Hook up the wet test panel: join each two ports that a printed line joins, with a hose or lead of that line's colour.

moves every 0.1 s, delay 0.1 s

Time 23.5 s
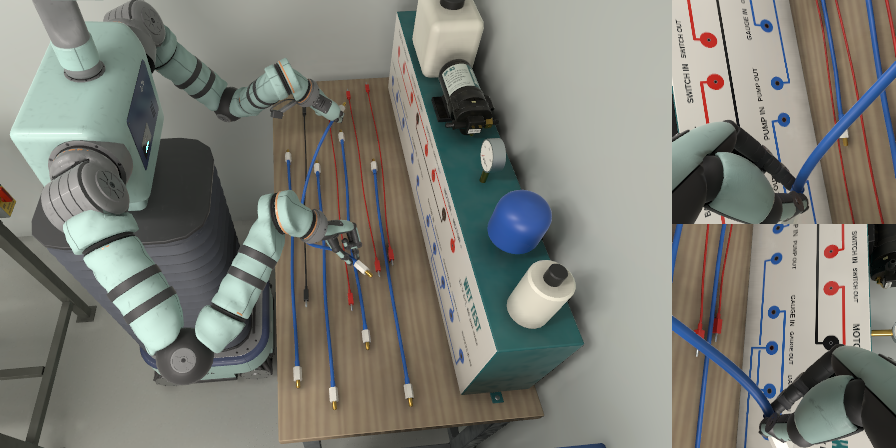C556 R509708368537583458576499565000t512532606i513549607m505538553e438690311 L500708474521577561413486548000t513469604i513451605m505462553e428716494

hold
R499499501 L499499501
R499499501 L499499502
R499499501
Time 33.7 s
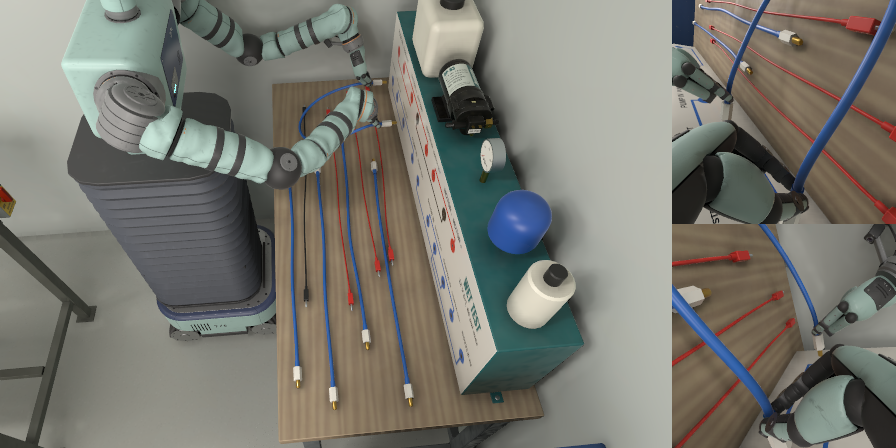C556 R532735496550587506489500599000t512532605i513549607m505538553e470689413 L528735543550584524489479597000t513469604i513451605m505462553e437711549

R508498500500503500500 L508497503500503500500
R508498500500502500500 L509497502500502499500
R507498500500502499500 L507498501
R506498500 L506497500500501500500
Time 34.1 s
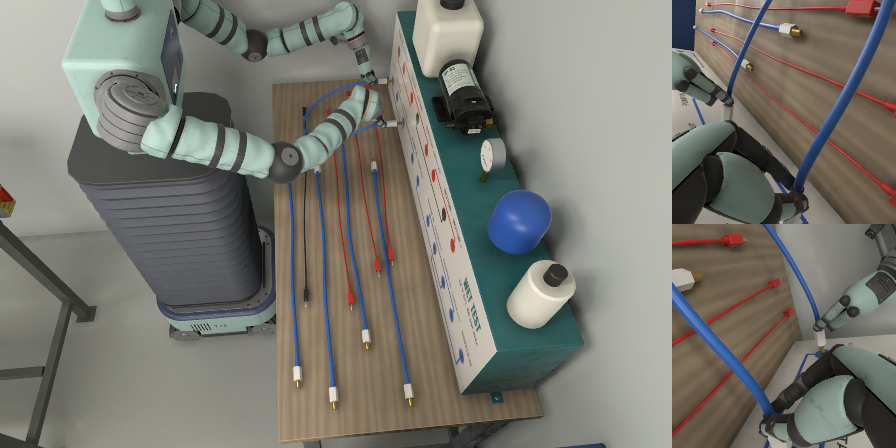C556 R536735497550586503493500600000t512532605i513549607m505538553e471688416 L532735544551583522492479598000t513469604i513451605m505462553e441707549

R503498499 L504497500
R500497499
hold
hold
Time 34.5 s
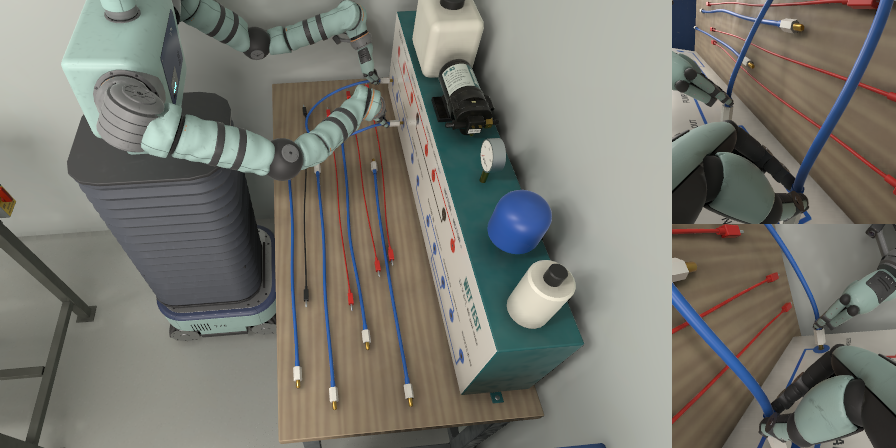C556 R537735497551586503493500600000t512532606i513549607m505538553e471687417 L533734544551584521493479598000t513469604i513451605m505462553e442706550

Rt501515495i502484495
Rt501512496i502487496
R502499499 L502499499500500499500t502485494i503515494
R507500499t502516495i503485495 L507500500500499498500t502484494i503516494
R511500499t501518494i503483494 L510501500501499498500
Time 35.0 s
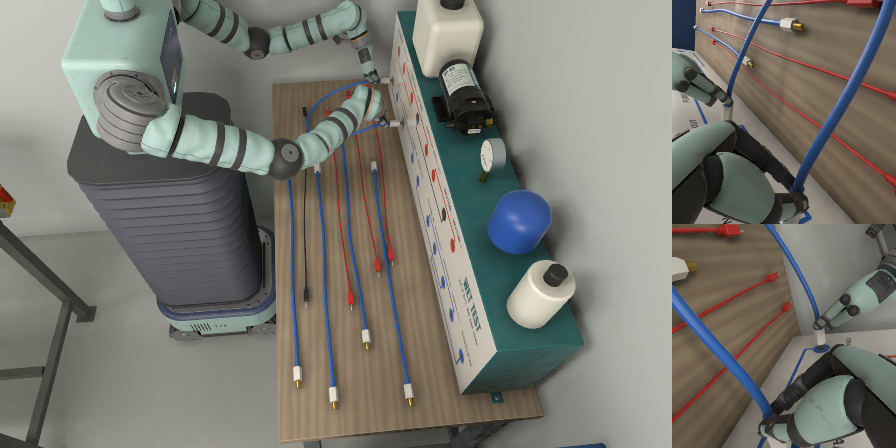C556 R537735497550586503493500600000t513531606i513548607m505538553e471687419 L534734544551583521492480598000t514468604i514451605m505462553e443706549

R513500499500499500500t501519493i503481493 L512502501501499498500
R514500500t501521493i502480492 L513502501500499498500
R517502499t499522492i503478491 L515502501500499498500
R515503498 L514502501
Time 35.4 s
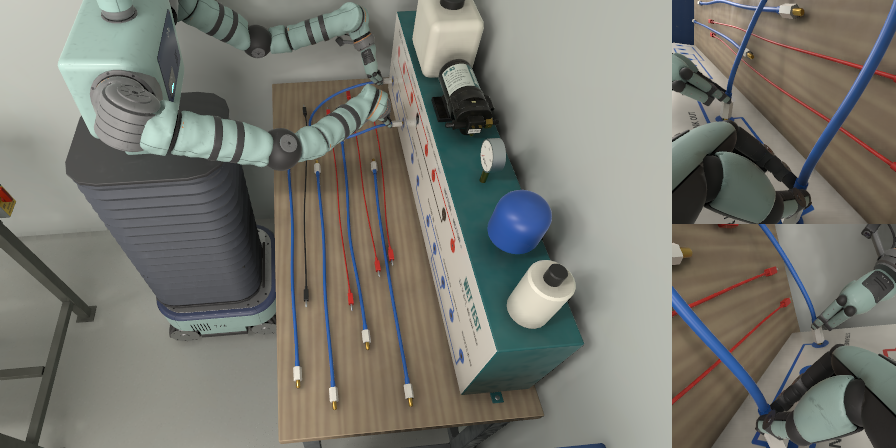C556 R541735497550586504492500600000t517532606i514547606m505538553e472684425 L537735544553582522491479597000t517468604i515451605m505462553e445703548

L511502501500500499500
Rt497521491
hold
hold
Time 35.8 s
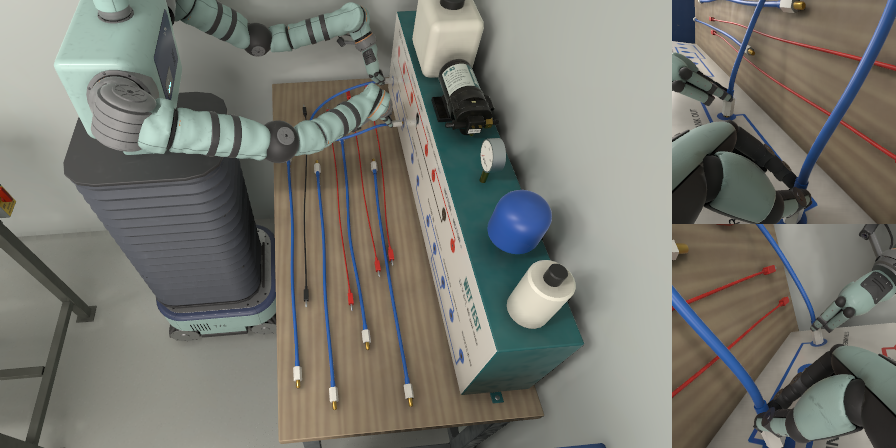C556 R541734497550586504492500600000t518532606i516547607m505538553e472683426 L538735544554581522491480597000t517468604i515451605m505462553e446703548

R513504497
R516503497 L511503501
hold
R513505498t497519493i501481492
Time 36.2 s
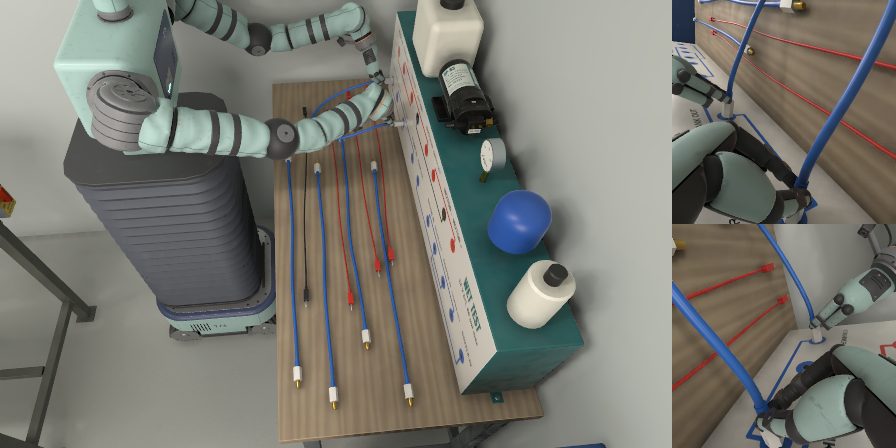C556 R542734497550586504492500600000t517533605i516547607m505538553e472682427 L538735544554581522491480597000t517468604i515451605m505462553e446703548

Rt497514496i500486495m500500501
Rt496511496i499489496m500500502
Rt497511496i500489496m500499503
R510504497 L509503501
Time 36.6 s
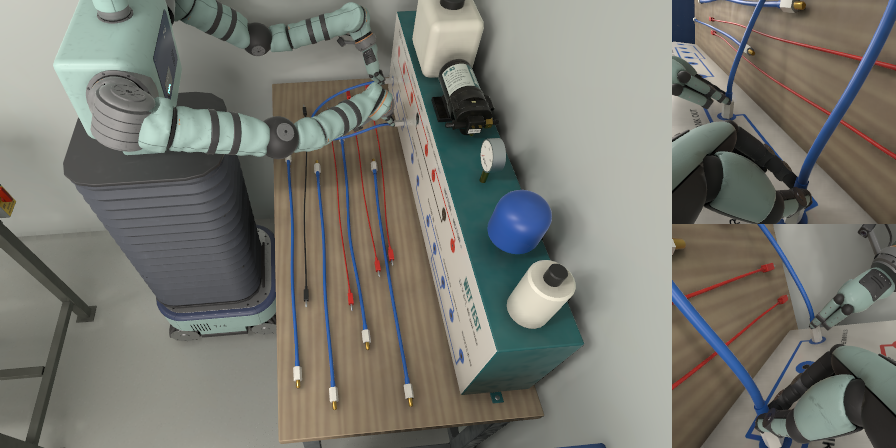C556 R542734497550586504491500600000t516532606i514546606m505538554e472682428 L538735544554581522491480597000t517468604i515451605m505462553e446703548

R506502497 L504501500t497486495i500514495
R502501498m500500502 L500500499
R498499499 L497498499t498487495i501513495
R497498498 L497497498
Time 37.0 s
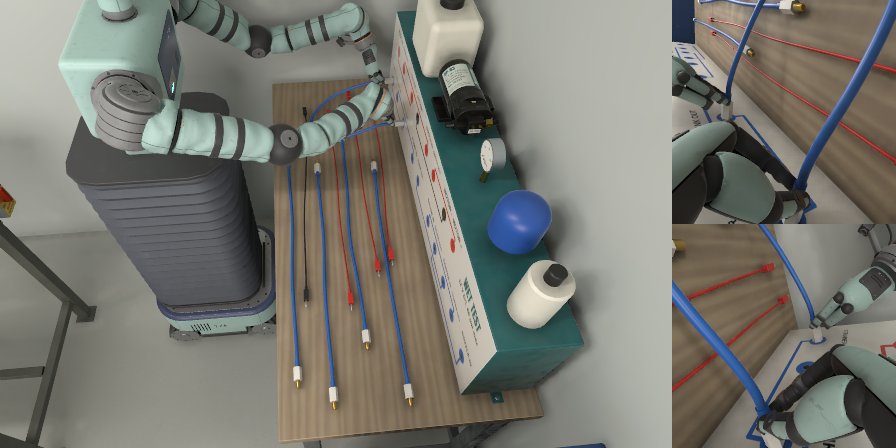C556 R542734497550586504492500600000t515532605i514547606m505537557e472684423 L537735544554581522491480597000t515468604i513451605m505462553e444705549

Lt499487495
R498498499
L498498499
hold
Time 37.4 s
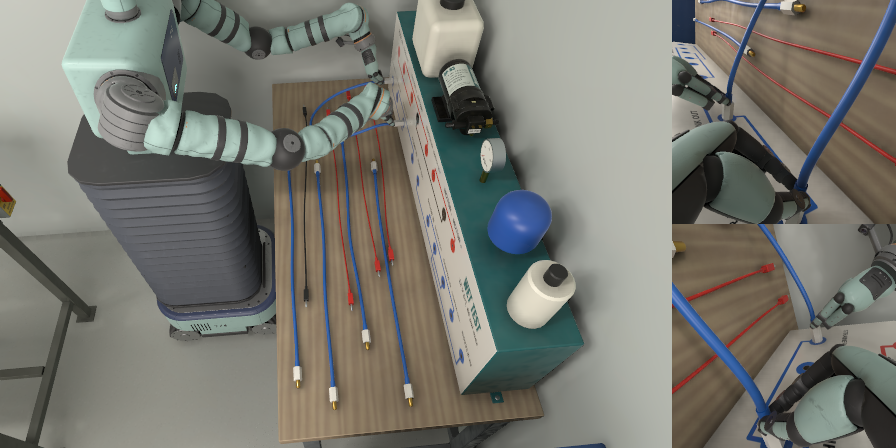C556 R542734497550586504492500600000t514532605i513547606m505537557e472685422 L537735544554581522490480597000t515469604i514452605m505462553e443706549

Rt501511497m500500499
Rt501510497i502491497
L497498499
Rm500500499
Ri501490497 L497497499
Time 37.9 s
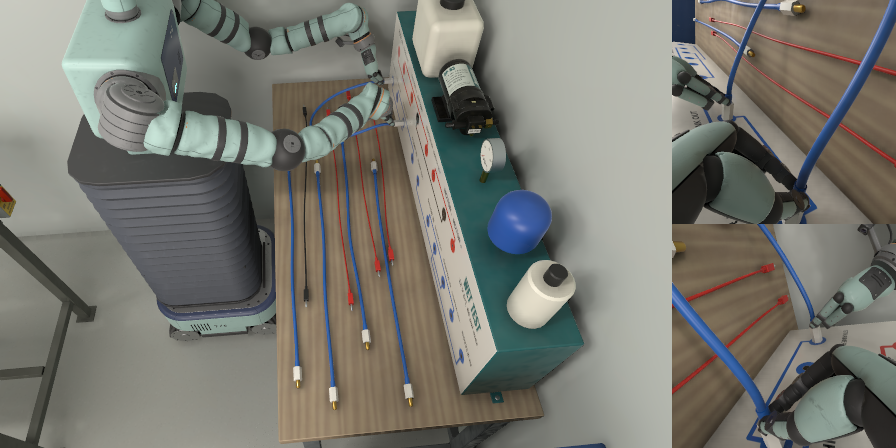C556 R542734497550586504492500600000t514532605i514547606m505537556e472685422 L537735544554581522490480597000t514468604i514451605m505462553e443706549

Rt501511497i501489497m500500499
hold
Rt501508498i501493498 Lt501488496i502512496
Rt500502499i500499499 Lt500494497i501507497m500500502
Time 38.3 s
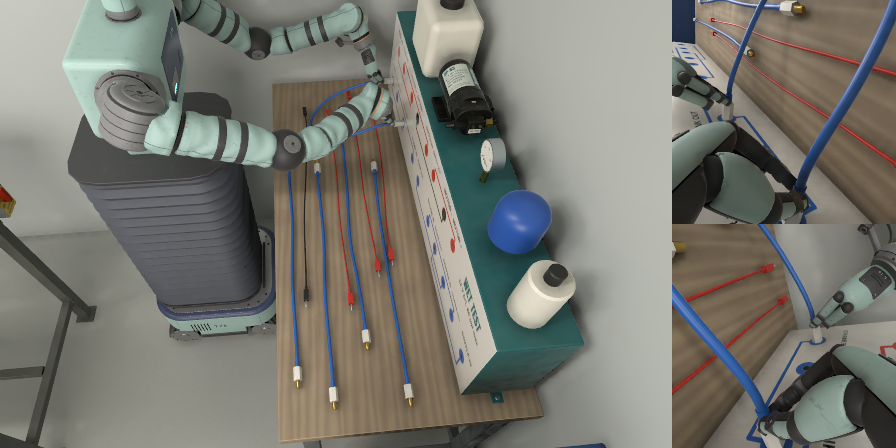C556 R542734497550586504492500600000t514532606i514546606m505537555e472685421 L537735544554581522490480597000t513468604i514451606m505462553e442706549

R498499498t500500499i500502501 Lt500503499i500498499m500501503
Rt500499499i500503500 L498498499t499509500i499493500m500501508
Rt500499500i500503500 Lt500510500i499492500m500501505
Rt500498500i500504500 Lt500508501
Rt500494500i499507499m500500502 Lt500503500m500500502
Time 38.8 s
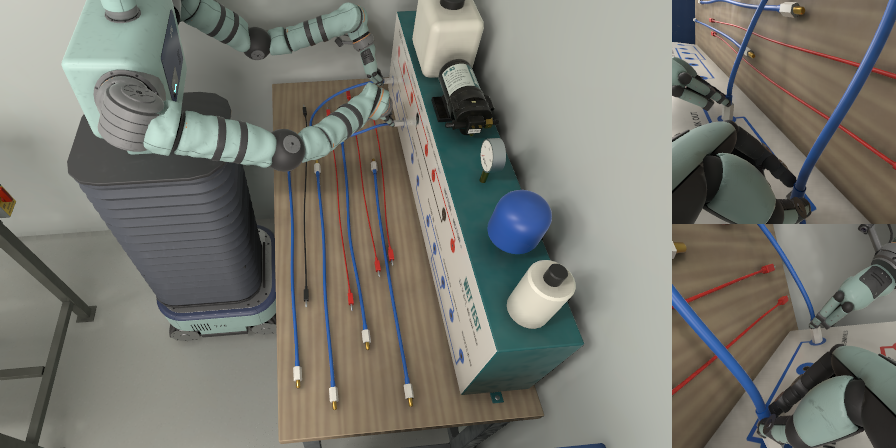C556 R541734497550586504492500600000t514530605i513547606m505537555e472685421 L536735544554581522490480597007t513475604i513446605m505464559e442706549

Rt500491499i499513497m500500504 Li500499500
Rm500500505 Lm500500502
Rt499496499i499506499m500500502 Li500501500m500500502
Ri500500501m500500502
